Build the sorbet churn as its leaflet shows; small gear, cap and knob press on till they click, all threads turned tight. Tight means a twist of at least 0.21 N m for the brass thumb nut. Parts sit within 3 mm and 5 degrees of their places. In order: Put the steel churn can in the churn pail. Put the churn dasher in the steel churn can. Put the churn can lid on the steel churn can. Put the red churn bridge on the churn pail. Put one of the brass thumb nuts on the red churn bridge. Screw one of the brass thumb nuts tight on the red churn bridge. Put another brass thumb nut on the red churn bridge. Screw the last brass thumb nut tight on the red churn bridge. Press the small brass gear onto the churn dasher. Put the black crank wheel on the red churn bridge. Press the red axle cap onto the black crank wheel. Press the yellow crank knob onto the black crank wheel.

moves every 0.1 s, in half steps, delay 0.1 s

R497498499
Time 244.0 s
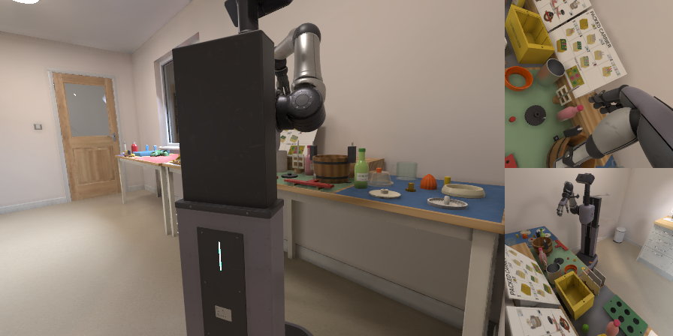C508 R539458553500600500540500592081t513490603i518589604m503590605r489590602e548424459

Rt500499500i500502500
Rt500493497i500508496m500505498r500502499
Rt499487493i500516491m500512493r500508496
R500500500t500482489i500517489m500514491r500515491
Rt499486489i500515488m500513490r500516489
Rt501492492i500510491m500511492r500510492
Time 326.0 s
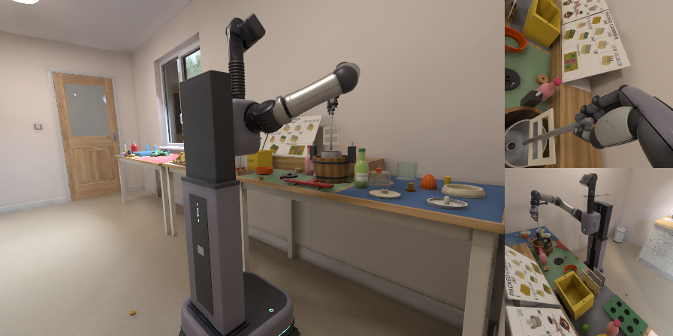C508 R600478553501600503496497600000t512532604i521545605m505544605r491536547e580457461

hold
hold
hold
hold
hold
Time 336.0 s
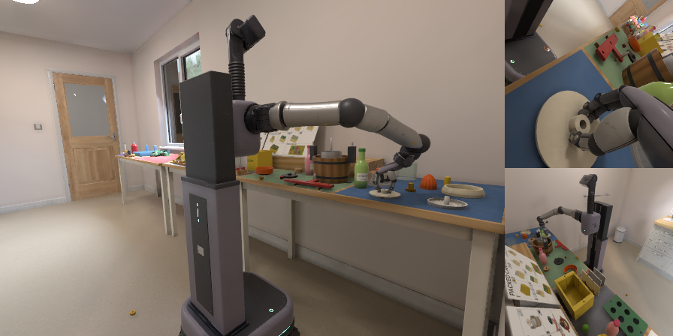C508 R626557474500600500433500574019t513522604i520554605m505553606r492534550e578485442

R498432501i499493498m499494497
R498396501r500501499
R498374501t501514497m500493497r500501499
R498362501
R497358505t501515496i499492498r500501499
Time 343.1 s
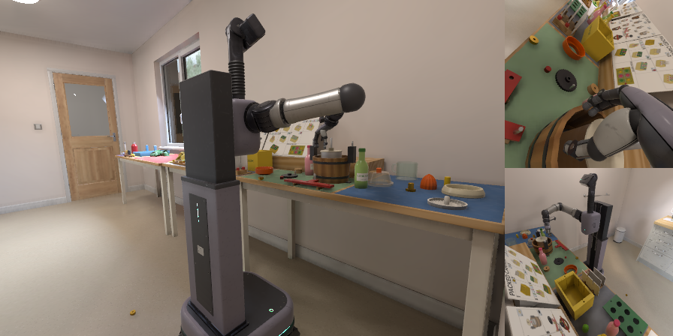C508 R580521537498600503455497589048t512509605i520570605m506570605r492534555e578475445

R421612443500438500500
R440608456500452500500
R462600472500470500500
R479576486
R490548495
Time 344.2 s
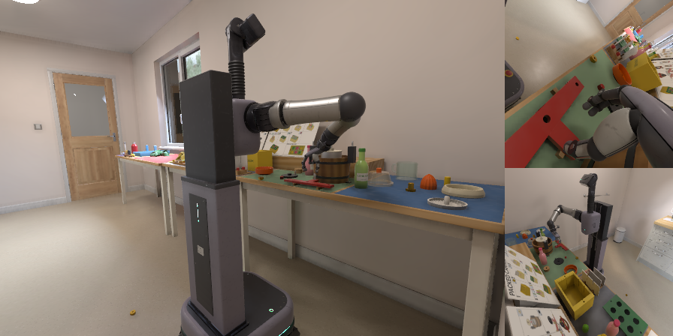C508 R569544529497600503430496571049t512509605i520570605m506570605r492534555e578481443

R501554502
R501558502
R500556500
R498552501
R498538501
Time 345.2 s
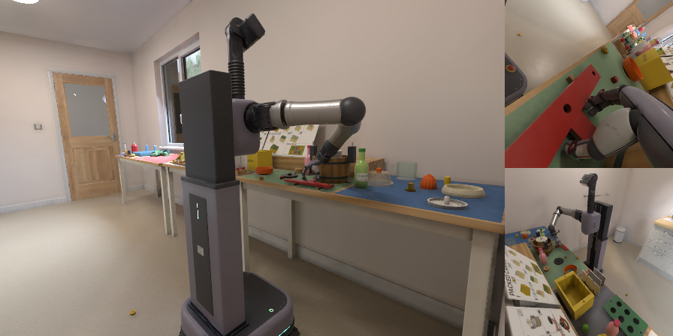C508 R569557529498600503430496571045t512511605i520568605m506568605r492534555e580484447

Rt500505500i500495500m500495500
Rt500504500i500495500m500495500
Rt500504500i500495500m500495500
Rt500505500i501495500m500495500
Rt500505500i501495500m500495500
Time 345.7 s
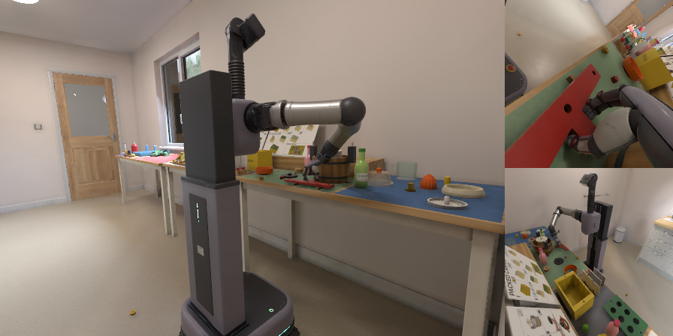C508 R569557529498600503430496571031t512518605i519561605m506561605r492534555e580484447

Rt500500499i500495500m500495500
Ri500494500m499500500
Ri500496500
Rt501511499i500497499m500497499
Rt502519497i499494498m500492498r500500498
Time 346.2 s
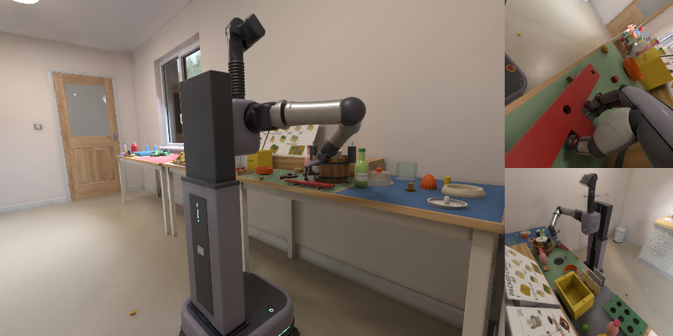C508 R569557529498600503430496571028t512517604i520557606m505558605r492534555e580484447

Rt502523494i499491497m500490497
Rr500500498
Rr500500498
Rr500500498
Rr500500498
hold
Rr500500498
hold
R498494501
R498470501m499490496r500501498
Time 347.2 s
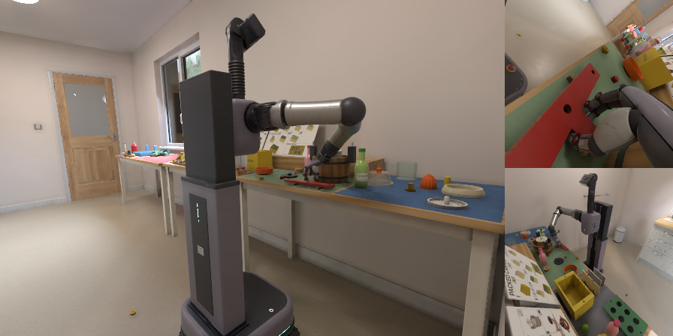C508 R569558529498600503430496571025t512520605i520557605m505557605r492534550e580484447

R499440503
R499410503
R498392501
R498384501r500501499
R498380501
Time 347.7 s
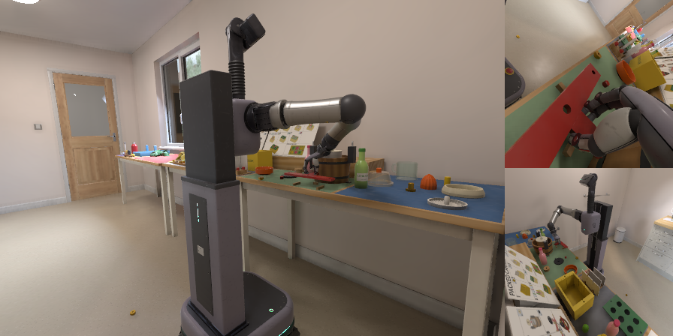C508 R569547529498600503430496571025t512520605i520557605m505557605r492535548e578482444

R501380502
R504382505
R512384511
R521386519
R535390531
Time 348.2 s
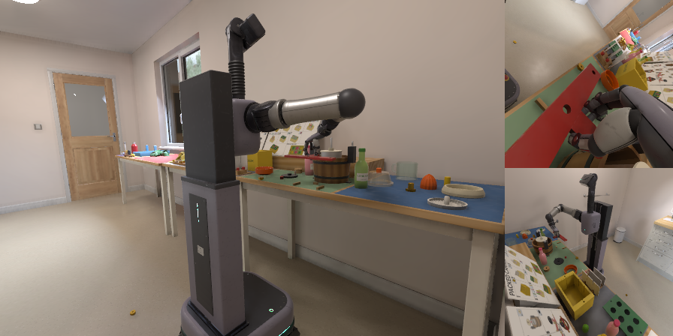C508 R570525530498600503430496571025t512520605i520557605m505557605r492536547e577478441

R549396541500502500500
R565406555e525460566
R577416564e526462578
R588430573500502500500
R593442578500502500500
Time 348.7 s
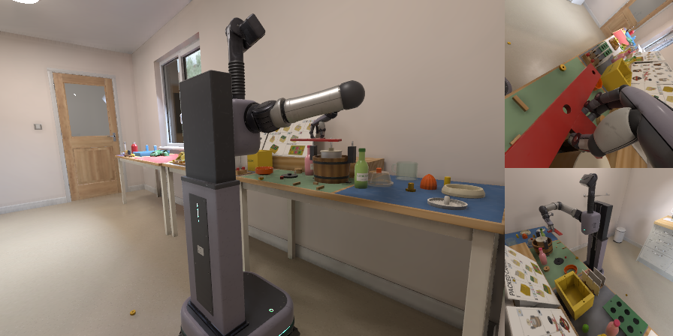C508 R581505539498600503431496572025t512520605i520557605m505557605r492536547e581469454

R596450581500504500500
R596454581
R593466578
R587484571499504498500
R562514552
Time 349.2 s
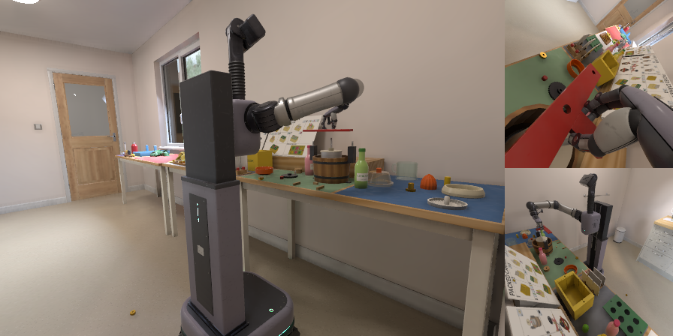C508 R600496554497600503432496573025t512520605i520557605m505557605r492536547e584464476

R535540531
R514540512
R503528503
hold
hold
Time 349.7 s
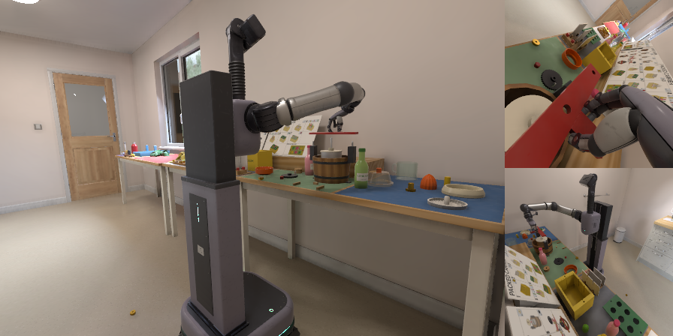C508 R606501559497600503433496574025t512520605i520557605m505557605r492536547e585465481

R496498501500500500500
hold
R496498499
R494506500496502501500
R491516499492502502500
R493524498493502504500
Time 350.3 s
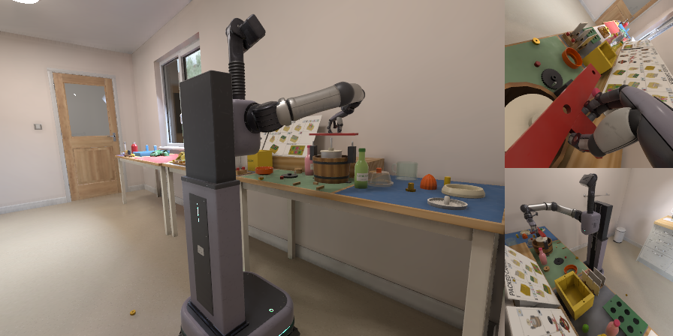C508 R606502559497600503433496574025t512520605i520557605m505557605r492536547e585466481

R494526500495502504500
R496526501
R498526501e504516499
R500526500e504518499
R500522500
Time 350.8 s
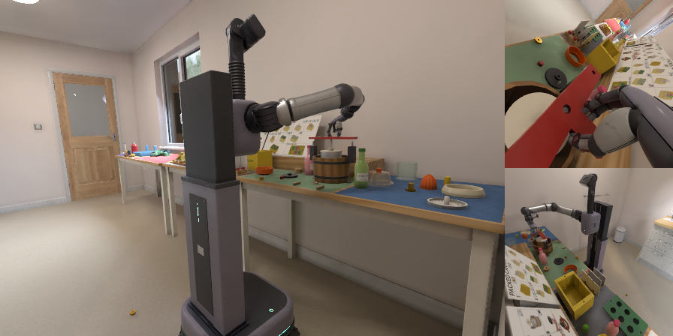C508 R606508559495600499434498575025t512520605i520557605m505557605r492536547e586468482

R498514501
hold
hold
R497498499
hold
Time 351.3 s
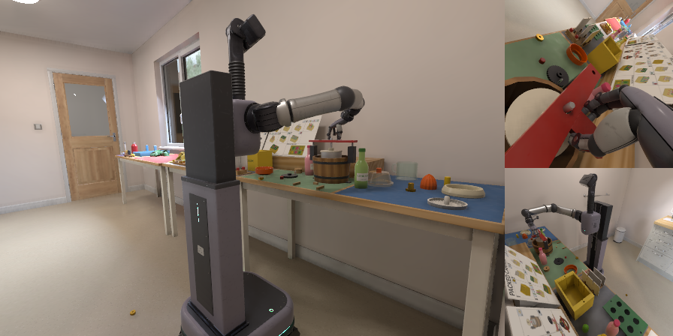C508 R606511559495600499434497575025t512520605i520557605m505557605r492536547e586470481

hold
hold
hold
R496496499
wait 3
R496506499
R496514499499500498500
R497524499
R497524499
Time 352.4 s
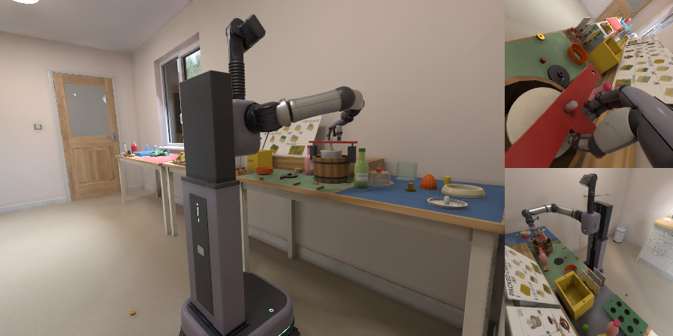C508 R606513559496600499434498575025t512520605i520557605m505557605r492536547e586470481

R497518499
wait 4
R496500499t501511498i499495499m500495498
Rt501500500i500499500m500499500
Rt500499500i500502500m500501500
Rt500498500i500503500m500503500
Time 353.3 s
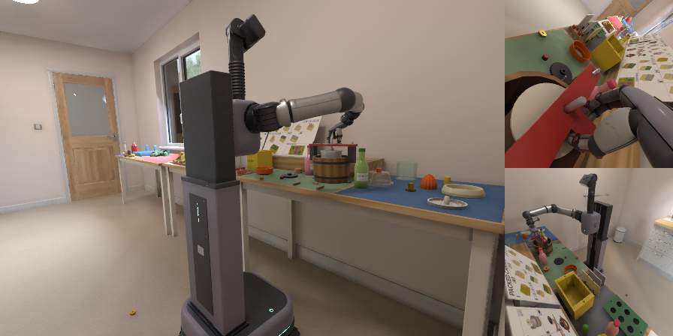C508 R606516558496600499434498575028t512518605i520557606m505558605r492536547e586471480

Rt500497500i500504500m500504500
Rt500494500i500509500m500507500r500500502
Ri501509500r500500504
Rt500497500i501508500r500499505
Rr500498508
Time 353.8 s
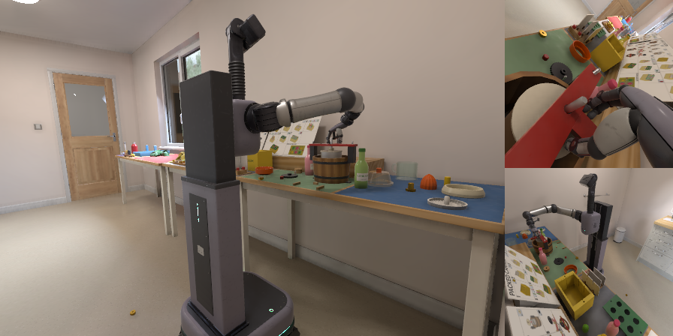C508 R606516558496600499434498575041t512512605i519566605m505565605r492536551e586471480

Rt500501500i501504500r500497507
R496480501r500499506
R496450501i501502500r500500504
R494414502r500500503
R490386501500498500500i501499500r500500501
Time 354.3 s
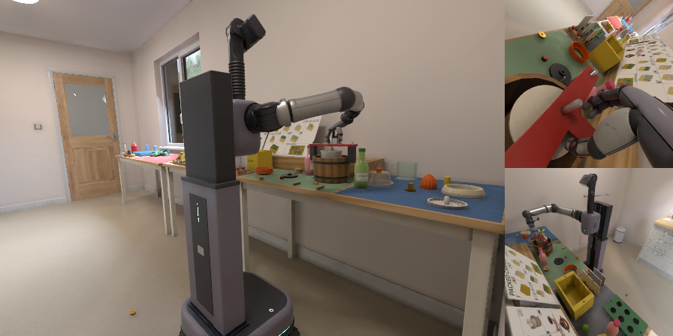C508 R606513558496600499434498575042t512513605i520569605m505566605r492534559e586470481

R470388503499494498500t500497500i500501500m501503500r500500497
R434412510499486498500i499500500r500500496
R398456515499478498500m500503500e494478487
R374506518500472500500e501500483
R361542518500470500500
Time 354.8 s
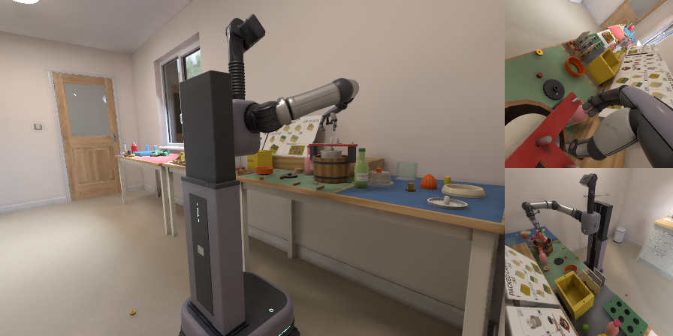C508 R596497560497600499429499570046t512510605i520569605m505569605r492533556e584463481

R357564519502470499500
R355572520502470499500
R353576521502470499500
R353578521502468499500
R353578521502468499500
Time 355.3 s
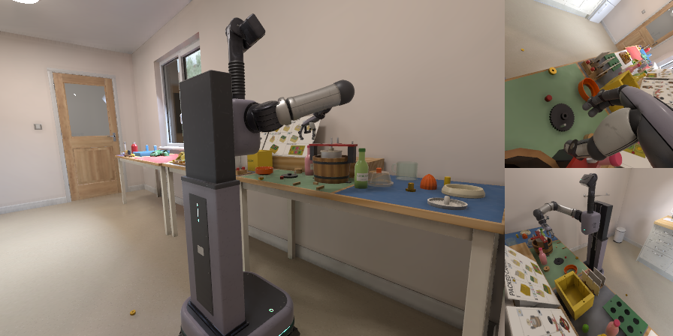C508 R567510564498600499415499553047t512510605i520569605m505569605r492533556e585465481

R353578521502468499500e500518552
R353576519500470500500e497520564
R355576518500470500500
R353576521502470499500
R355576520502470499500
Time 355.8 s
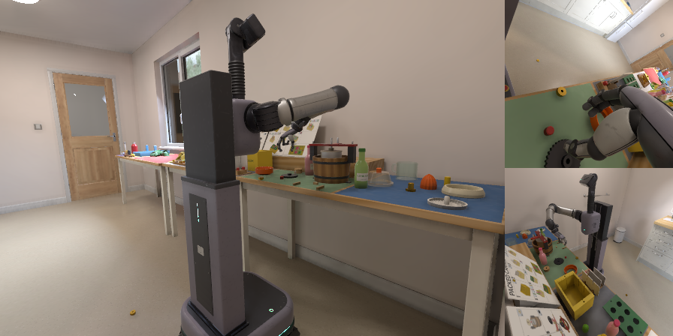C508 R540525568499600499406500535047t512510605i520569605m505569605r492533556e584468494

R353576521502468499500
R361580518502470499500
R369586518502472499500
R397590513502478499500e462544585
R433588508e474554558
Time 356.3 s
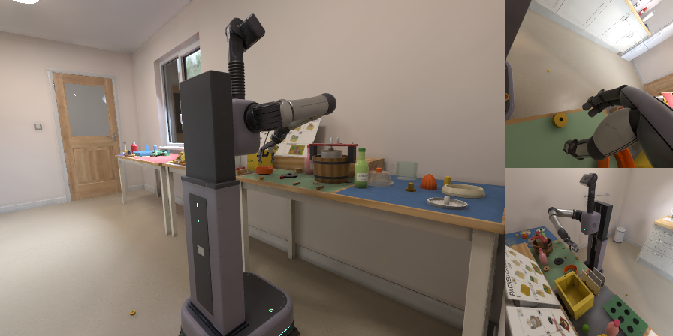C508 R516539571500600499402500518047t512510605i520569605m505569605r492533556e579471510

R466572504e487546531
R485546500e494528514
hold
hold
hold
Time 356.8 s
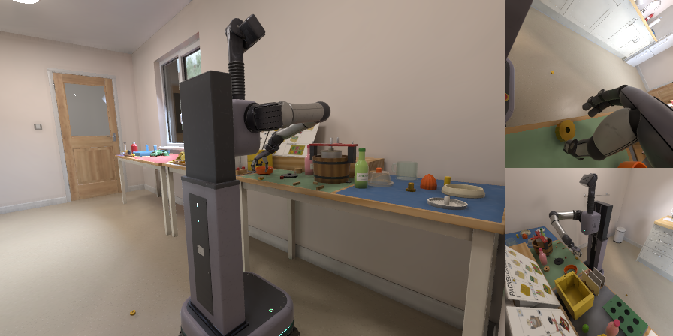C508 R510550572500600500401500514047t512510605i520569605m505569605r492533556e575479517

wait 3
R500500500
hold
hold
R503518501
R503536503
R503550503
R501552502
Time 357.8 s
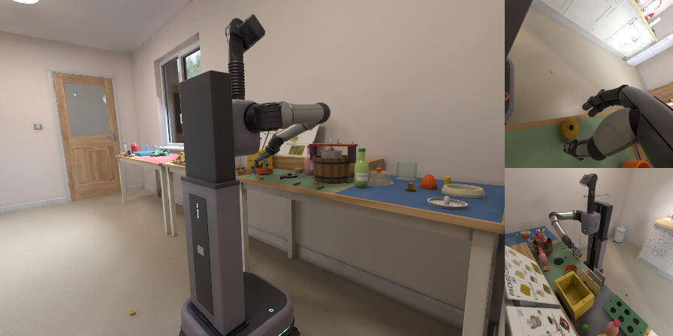C508 R511554572500600500401500514047t512510605i520569605m505569605r492533556e575481518

R499538503
hold
hold
Rt501504500i500496500m500496500
Rt501505500i500495500m500495500
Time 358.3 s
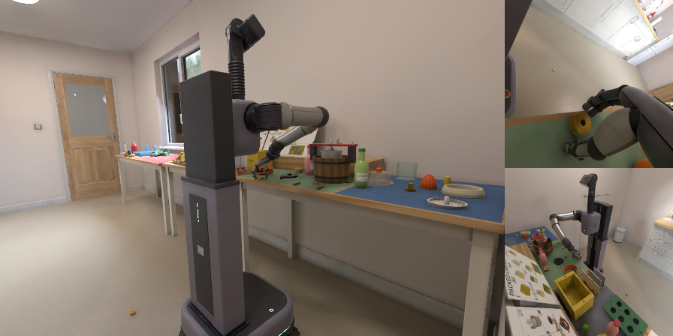C508 R511559573500600500401500514046t512510605i520569605m505569605r492533556e574484519

Ri500495500m500495500
Rt500504500i500495500m500495500
Rt500505500i500495500m500495500
Ri500495500m500495500
Rt500505500i500495500m500495500
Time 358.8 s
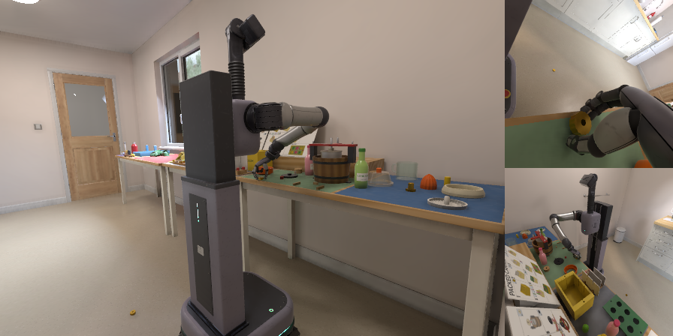C508 R511559573500600500401500514031t513517605i520561605m505561605r492533556e574484519

Rt500505500i500495500m500495500
Rt500506500i500499500m500495500
Rt500502500i500498500m500499500
Rt500508498i500495499m500497499r500500499
Rt501514496i499492498m500495498r500500497
hold
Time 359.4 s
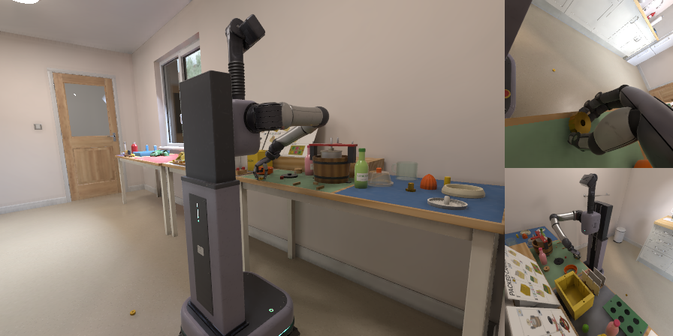C508 R511559573500600500401500514024t513521605i520558606m505557606r492533555e574484519

Rt501514497i499491498m500493498r500500497
Rr500500498
Rr500500498
Rr500500498
hold
Rt502514496m500495498r500500498
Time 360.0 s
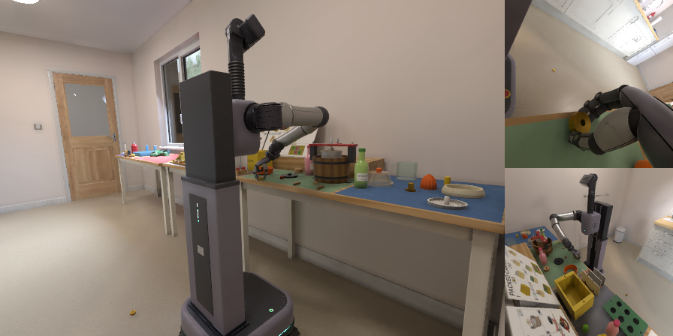C508 R511559573500600500401500514023t512521605i520557606m505555605r492533550e574484519

R499494498
R499466498
R502434499r500501499
R511400501
R525382500500498500500
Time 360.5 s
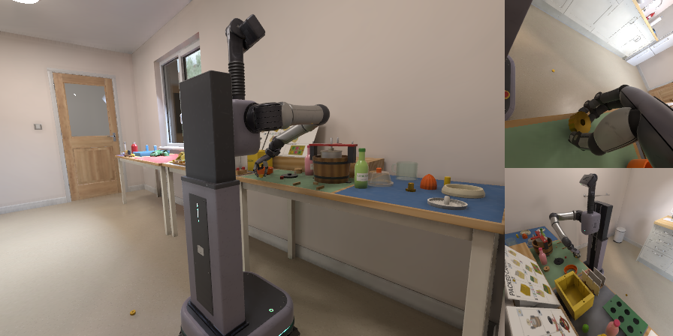C508 R512552573500600500401500514023t513521605i520557606m505555605r492534548e575479518

R559380501500496500500t502515496i498491498m500494498r500501499e524454451
R590388501500494500500t502517495i498490497m500493497e530470440
R620400502500492500500t502519495i498489497m500492497r500501499
R635408502498492501500r500501499
R641412502498492501500
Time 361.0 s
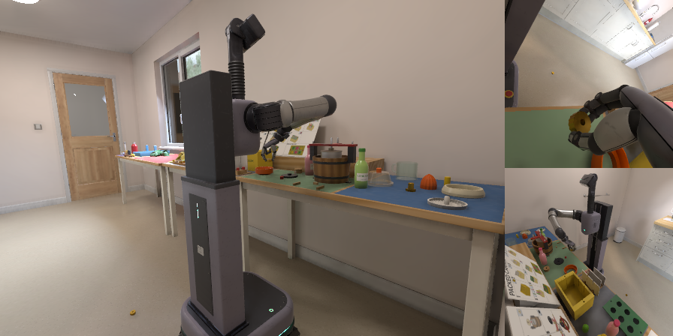C508 R525533573500600501401500511022t513522605i520557606m505555605r492535547e579473510

R643414502498492501500m500493497
R643416502500490500500
R643416502500490500500
R645418503500490500500
R645416503500490500500
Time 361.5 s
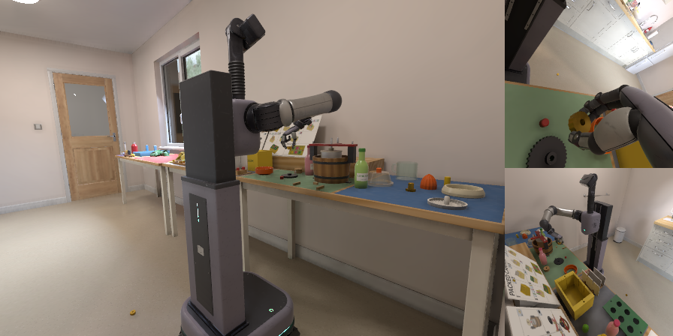C508 R553517573500600500400500505022t513521605i520557606m505555605r492536547e581470502

R642418504499492498500
R635422502499492498500
R609446502499494498500
R582472500499494498500
R548492500
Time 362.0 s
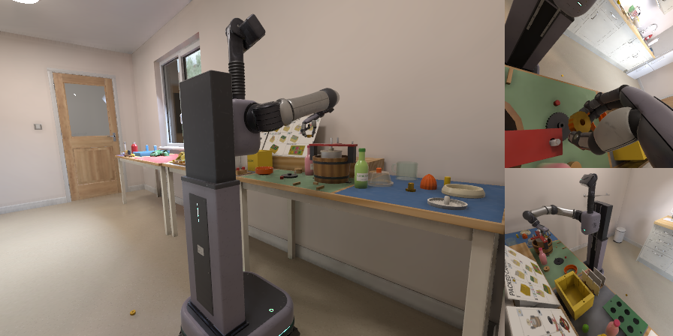C508 R580503574499600500400499499022t513521605i520557606m505555605r492536547e578466509

hold
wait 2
R498498501
hold
hold
R496512501496500499500
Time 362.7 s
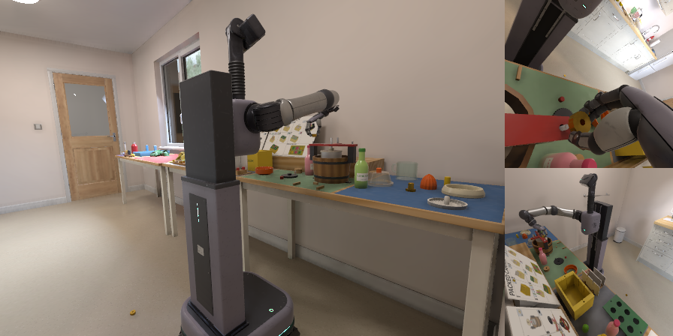C508 R583503574500600500400500498022t513521605i520557606m505555605r492536547e577467511

R495526504492500500500
R493534504
R493534504494500500500
R494530502e505524503
R496526499e506522500
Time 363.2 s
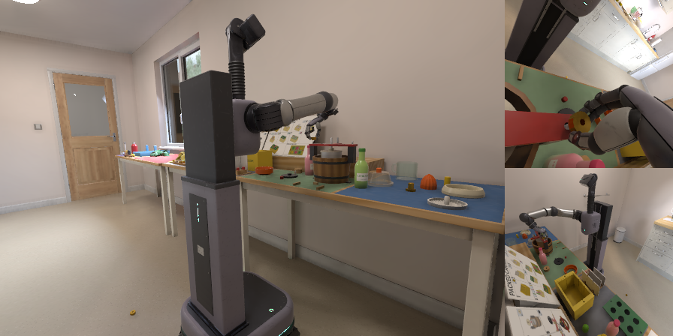C508 R583509575500600496400500498022t513521605i520557606m505555605r492536547e576469513

R497518499e506516498
Rt501513497i499491498m500496499e503504501
hold
R498500501t501513496
hold
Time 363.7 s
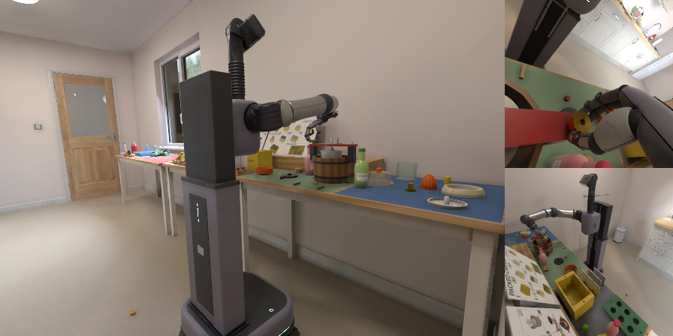C508 R582511574500600496400500498023t513521605i520558606m505555605r492536547e577471513

hold
R499498498504548499500
R499498496508596498500
R498496494509638495500t500514496i499490497m500495498e554476343
R498498494508656498500t501515496i499489497m500494498
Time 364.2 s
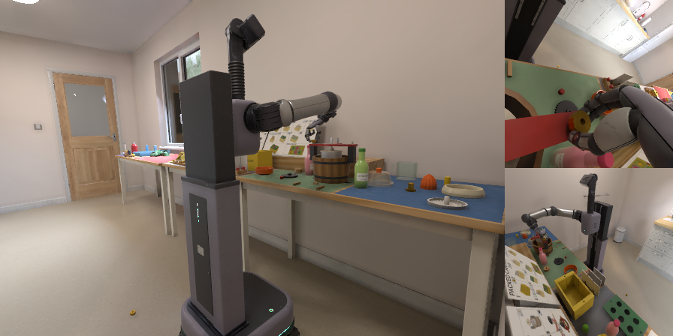C508 R583511574501600498406502533022t513522604i520558606m505555605r492536547e582469501

R497498497504662501500t502517495m500493497
R497498499505662503500t503518495i498488497
R496498499505654503500e481424412
R494496500505644503500
R494496502504636501500
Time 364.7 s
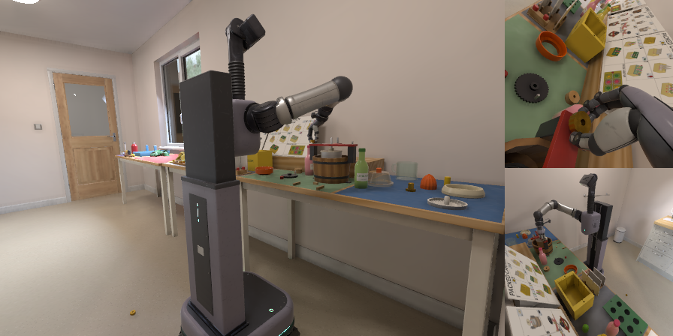C508 R583511574501600498480502598022t512521604i521557606m505555605r492536547e582457479

R494498502504630501500
R494498502503628501500t506519495i498490497
R496498501502632499500
R496498501502640499500e386398596
R498496501501648497500
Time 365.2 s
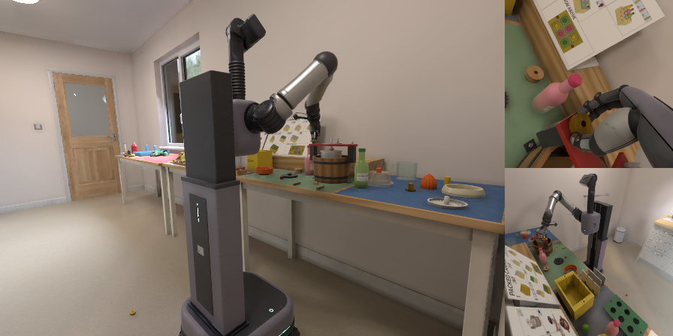C508 R583511573498600499561502579022t510521605i521556605m505555605r492536547e565434488

R498496501501656496500t509520494
R499498503501662496500e411486626
R497498503499664496500
R497498505499666496500e448538623
R495498506499664498500
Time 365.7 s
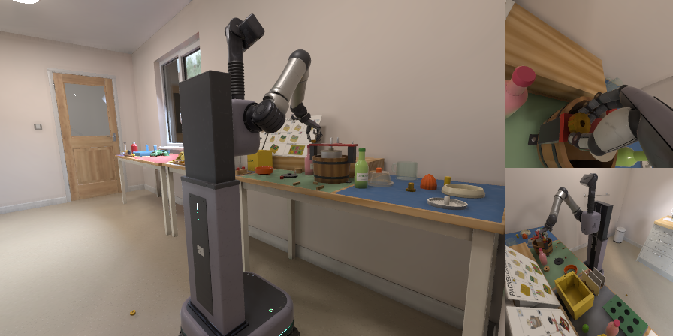C508 R583511573499600500600501498022t513520605i521556605m505554605r492536547e551429505

R496498508499630498500
R496498508497582499500
hold
R497498503498516501500
hold
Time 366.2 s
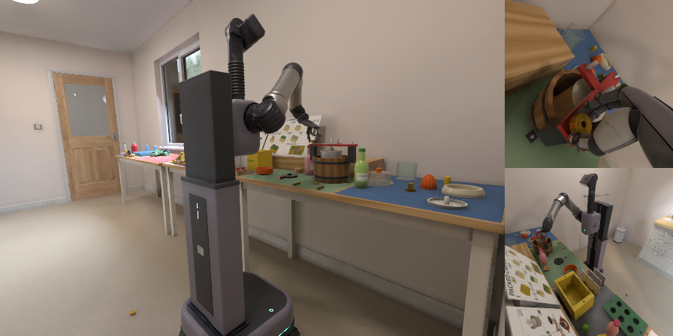C508 R582511573500600500577500436022t513520605i521555605m505555605r492536547e546437521

hold
R499498504t505518495i498491497m500494498
Rt502508498i499496499m500497499
Rt500499500i500501500m500501500
Rt500498500i500502500m500502500
Rt501497500i500503500m500503500
Rt501497500i500504500m500503500
